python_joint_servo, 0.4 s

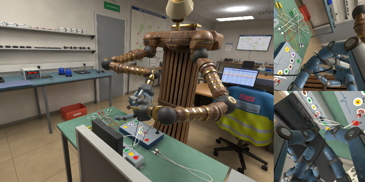R joints 20 77 -109 136 27 -101 11, 530 53 252, 67 10 -74, -22 97 -7, 37, tips 0 -29 179, 29 0 179, 0 28 179, -28 0 179. L joints 55 56 -79 84 131 -79 124, 669 121 321, -20 -96 -22, 39 -28 88, 5, tips 0 11 162, 115 0 177, -1 -13 163, -115 0 177. Torso joints 398. Base. Camera 1219 665 661, -70 -65 -30, -69 72 5
right.servo_j([0.357, 1.347, -1.902, 2.375, 0.474, -1.761, 0.201])
right.gripper.move(0.037)
right.move_thumb(0.000, -0.029, 0.179)
right.move_index(0.029, 0.000, 0.179)
right.move_middle(0.000, 0.028, 0.179)
right.move_ring(-0.028, 0.000, 0.179)
left.servo_j([0.961, 0.978, -1.386, 1.463, 2.287, -1.384, 2.164])
left.gripper.move(0.005)
left.move_thumb(0.000, 0.011, 0.162)
left.move_index(0.115, 0.000, 0.177)
left.move_middle(-0.001, -0.013, 0.163)
left.move_ring(-0.115, 0.000, 0.177)
torso.move(0.398)
base.move(0.000, 0.000, 0.000)

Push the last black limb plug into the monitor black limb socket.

right.servo_j([0.430, 1.454, -2.096, 2.449, 0.160, -1.682, 0.159])
right.gripper.move(0.038)
right.move_middle(0.000, 0.029, 0.179)
left.servo_j([0.873, 0.918, -1.417, 1.449, 2.232, -1.283, 2.144])
left.gripper.move(0.000)
left.move_thumb(0.000, 0.002, 0.153)
left.move_middle(0.000, -0.001, 0.154)
